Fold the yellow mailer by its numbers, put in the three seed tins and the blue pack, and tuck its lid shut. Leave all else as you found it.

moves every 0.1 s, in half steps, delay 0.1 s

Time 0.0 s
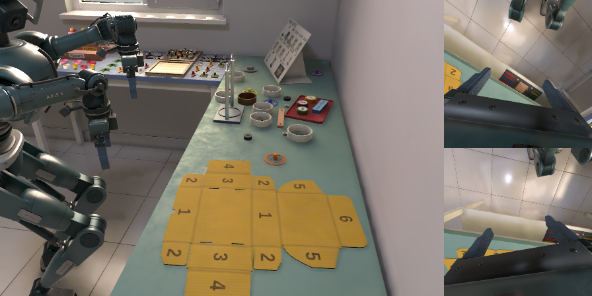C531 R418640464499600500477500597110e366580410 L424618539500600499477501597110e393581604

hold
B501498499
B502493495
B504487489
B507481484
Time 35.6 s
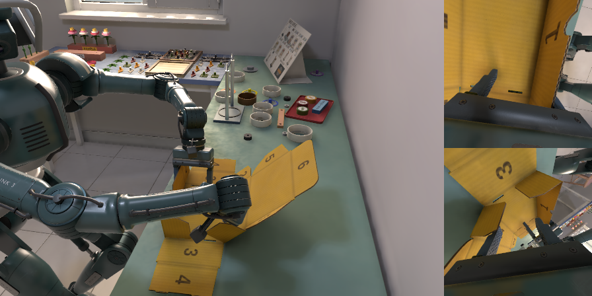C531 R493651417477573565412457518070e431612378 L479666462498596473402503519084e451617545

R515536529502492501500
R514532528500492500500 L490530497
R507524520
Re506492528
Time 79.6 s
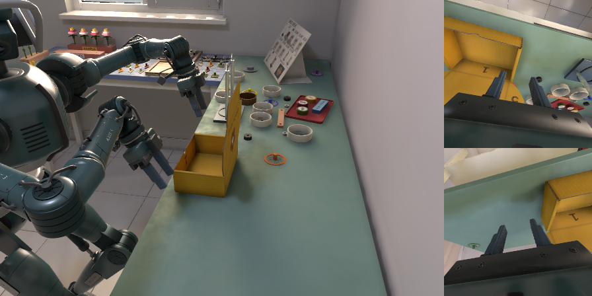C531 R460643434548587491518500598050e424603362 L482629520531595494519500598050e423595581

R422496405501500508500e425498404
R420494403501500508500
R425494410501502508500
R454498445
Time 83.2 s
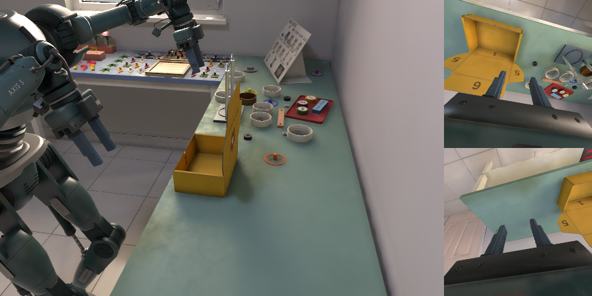C531 R439603409541591492519500598050e403564341 L482591520530595495518500598050e424557581

R500472500e498466499 L500472500e499462502
R500484500 L500484500e500478500
Le500496500
hold
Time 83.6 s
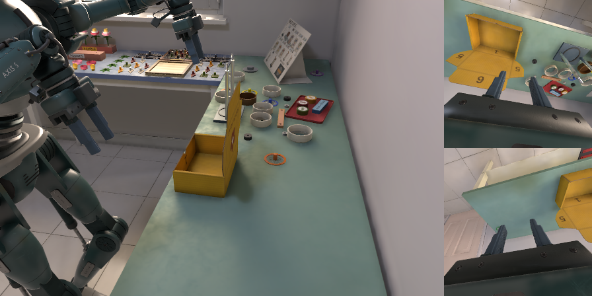C531 R439598409541591492519500598050e403559341 L482586520530595495518500598050e424552581

hold
R500498500
hold
B500501499
B500504497
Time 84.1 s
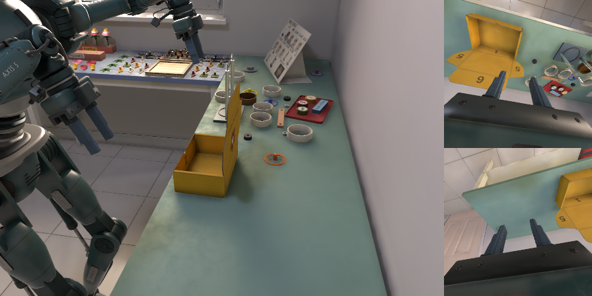C531 R439598409541591492519500598050e403559341 L482586520530595495518500598050e424553581

B500508494
B499512491
B499516487
L500500500 B499520484
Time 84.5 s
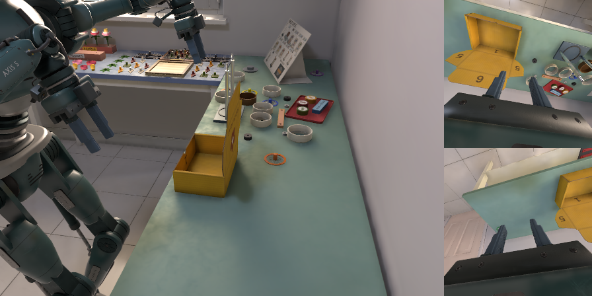C531 R438598411541591491521500598050e400559344 L484586521530595494520500598050e428553584

B500524481
B499527479
B499530476
B499532474
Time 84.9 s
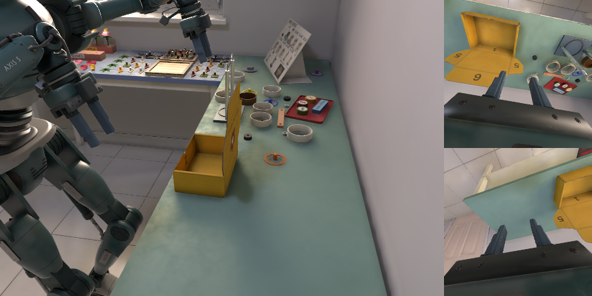C531 R437598416541591489526500597050e396559351 L488586524530595493525500597050e435553589

B499534473
B499535472
R500500500 B500537471
B500537471
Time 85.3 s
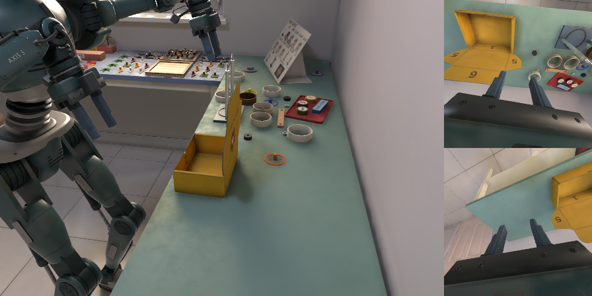C531 R436598424540591486534500594050e389559363 L495586527529595490533500594050e447553597

B499537471
B499537471
B499536471
B499534472
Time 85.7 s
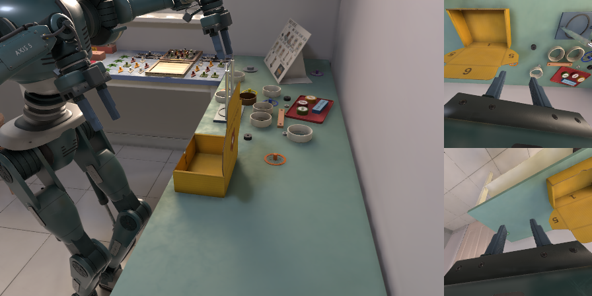C531 R435598435538591482543500590050e382559380 L505586531528595487543500590050e466553606

B499532474
B499530477
B499527479
B500523481
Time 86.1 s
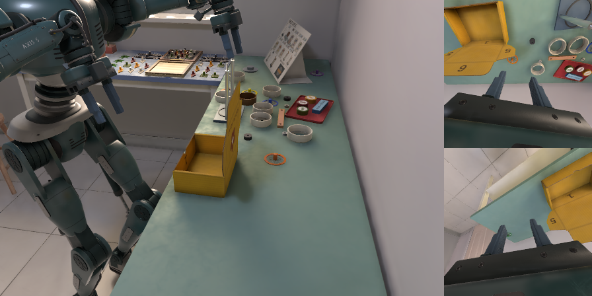C531 R435598442537591479549500587050e379559389 L511586533527595485549500587050e476553610

B500520484
B499516487
B499512490
B500508494
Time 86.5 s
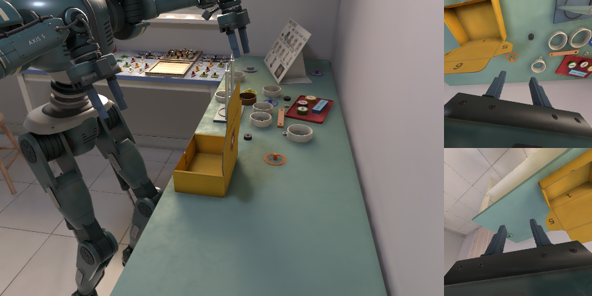C531 R435598447535591478554500584050e376559397 L516586534526595484553500585050e485553613

B500504497
B499503498
B498505496
B496510492
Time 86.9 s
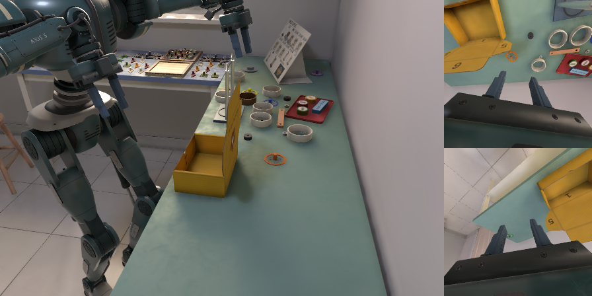C531 R435598448535591477555500584050e375559400 L518586534526595484554500584050e487553614

B493514487
B491519484
B490523481
B488527477
